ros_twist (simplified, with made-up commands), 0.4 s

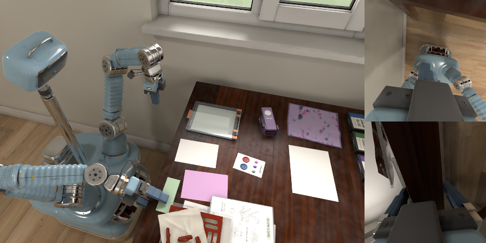R 491 -220 703, 91 0 -42, -42 1 -91, 94. L 337 178 772, 0 0 -100, 0 -100 0, 0. Camera 666 -537 1480, -19 65 -73, 96 28 0

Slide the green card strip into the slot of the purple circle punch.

right_twist: {linear: {x: -0.044, y: 0.001, z: -0.001}, angular: {x: 0.00, y: 0.00, z: 0.00}}
right_gripper: {position: 0.094}
left_twist: {linear: {x: 0.000, y: 0.000, z: 0.000}, angular: {x: 0.00, y: 0.00, z: 0.00}}
left_gripper: {position: 0.000}
